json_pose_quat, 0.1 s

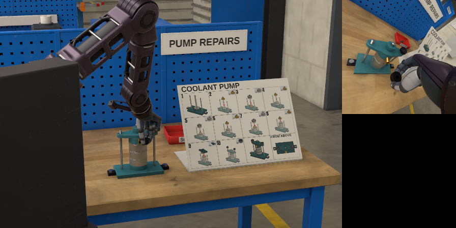R 132 -553 148, 0 0 -100, 38 -92 0, 23, tips 13 21 104, 20 57 105, 6 56 105, -9 35 47, -18 35 43. Base. Camera -1015 493 712, 67 -68 -30, -71 -70 0
{"arm": {"position": [0.132, -0.553, 0.148], "rotation": [0.001, 0.981, 0.194, 0.001], "gripper": 0.023, "thumb": [0.013, 0.021, 0.104], "index": [0.020, 0.057, 0.105], "middle": [0.006, 0.056, 0.105], "ring": [-0.009, 0.035, 0.047], "little": [-0.018, 0.035, 0.043]}, "base": [0.000, 0.000, 0.000]}

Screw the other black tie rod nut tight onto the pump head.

{"arm": {"position": [0.138, -0.553, 0.164], "rotation": [0.001, 0.963, 0.271, 0.002], "gripper": 0.008, "thumb": [0.014, 0.040, 0.099], "index": [0.019, 0.048, 0.103], "middle": [0.005, 0.047, 0.102], "little": [-0.018, 0.034, 0.044]}}
